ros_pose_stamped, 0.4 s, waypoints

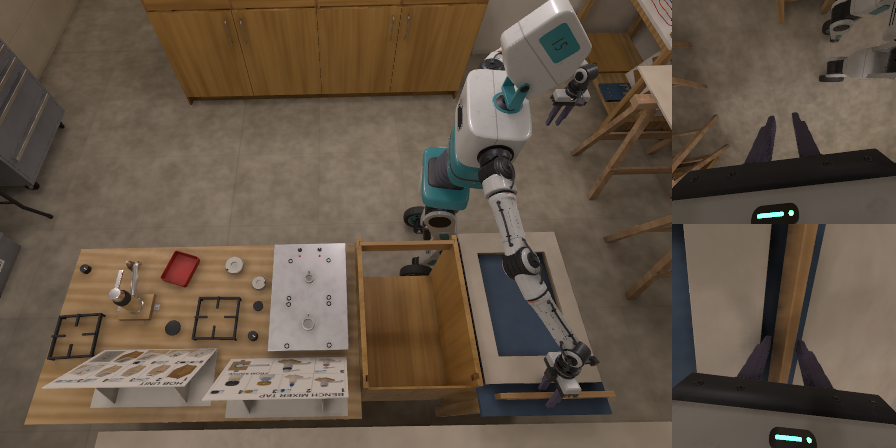R 312 -861 838, 6 -37 -93, 15 -92 37, 48. L 399 250 977, 0 0 -100, -99 -12 0, 31. Base. Camera -359 -1050 2258, -8 46 -88, 99 14 -2
right_pose: {position: {x: 0.3117, y: -0.8607, z: 0.8375}, orientation: {x: 0.979, y: 0.079, z: 0.016, w: 0.190}}
right_gripper: {position: 0.0480}
left_pose: {position: {x: 0.3995, y: 0.2504, z: 0.9773}, orientation: {x: 0.749, y: -0.662, z: 0.001, w: 0.001}}
left_gripper: {position: 0.0308}
base: {forward: 0.0000, left: 0.0000, turn_left: 0.000}

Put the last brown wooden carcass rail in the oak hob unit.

right_pose: {position: {x: 0.3124, y: -0.8640, z: 0.8298}, orientation: {x: 0.978, y: 0.079, z: 0.012, w: 0.192}}
right_gripper: {position: 0.0080}
left_pose: {position: {x: 0.3988, y: 0.2506, z: 0.9767}, orientation: {x: 0.747, y: -0.664, z: 0.001, w: 0.001}}
left_gripper: {position: 0.0301}
base: {forward: -0.0004, left: 0.0001, turn_left: 0.000}
